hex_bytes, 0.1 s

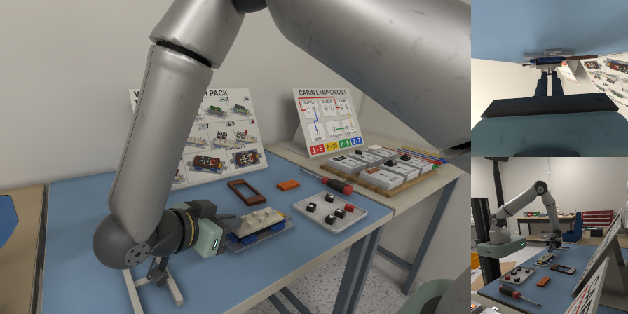R 13 299 411, 65 34 68, -72 0 69, 8. Camera 346, 2 36 93, 100 -6 0

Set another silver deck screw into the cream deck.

815800806800800800F31
